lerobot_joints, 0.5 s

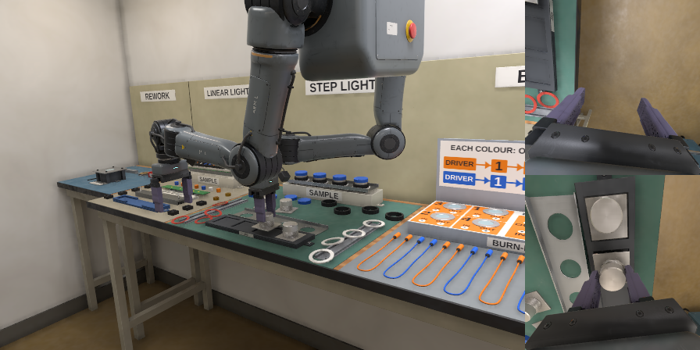R joints -2 2 -41 98 6 -96 29, 331 -11 63, -1 0 -100, -10 99 0, 44. L joints 12 -3 -2 91 -11 -104 13, 500 200 132, 0 0 -100, 0 100 0, 94. Torso joints 570. Base. Camera -465 897 450, 65 -73 -21, -76 -65 -6
{"right_j1.pos": -2.0, "right_j2.pos": 2.3, "right_j3.pos": -40.5, "right_j4.pos": 98.1, "right_j5.pos": 6.3, "right_j6.pos": -95.6, "right_j7.pos": 28.5, "right_grip.pos": 47, "left_j1.pos": 12.5, "left_j2.pos": -3.1, "left_j3.pos": -1.7, "left_j4.pos": 90.9, "left_j5.pos": -11.3, "left_j6.pos": -103.7, "left_j7.pos": 13.3, "left_grip.pos": 100, "t1.pos": 569.5, "forward.pos": 0.0, "left.pos": 0.0, "turn_left.pos": 0.0}

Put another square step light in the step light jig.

{"right_j1.pos": -2.2, "right_j2.pos": 2.3, "right_j3.pos": -40.3, "right_j4.pos": 97.5, "right_j5.pos": 6.2, "right_j6.pos": -94.8, "right_j7.pos": 28.3, "right_grip.pos": 42, "left_j1.pos": 12.5, "left_j2.pos": -3.1, "left_j3.pos": -1.7, "left_j4.pos": 90.9, "left_j5.pos": -11.3, "left_j6.pos": -103.7, "left_j7.pos": 13.3, "left_grip.pos": 100, "t1.pos": 569.5, "forward.pos": 0.0, "left.pos": 0.0, "turn_left.pos": 0.0}
